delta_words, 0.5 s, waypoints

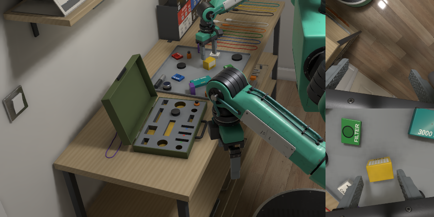R 107 1045 1833, 1 100 0, -74 0 -67, 62. L 86 774 840, 1 100 0, 14 0 -99, 110. Base. Camera 1118, -6 59 81, 99 10 0

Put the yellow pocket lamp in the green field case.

R down 33 near 2 tipaway 0 L right 0 B500500500
